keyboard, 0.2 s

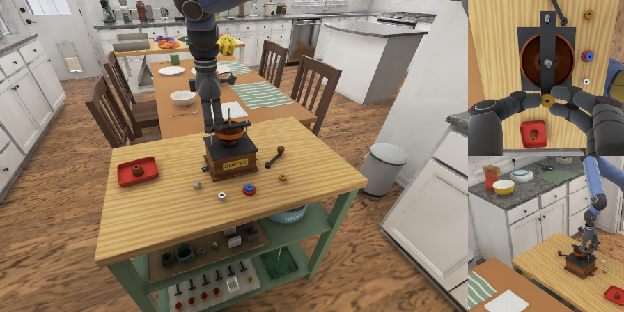R -75 351 601, 1 100 0, 27 -1 -96, 13, tips 0 -18 157, 15 17 158, -15 17 159. Base. Head -3 38. Camera 525, 0 62 79, 100 0 0

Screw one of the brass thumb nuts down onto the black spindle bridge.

> d1 s1 e22 x13 thumb 0 1 0 index 0 -2 0 middle 0 -1 0
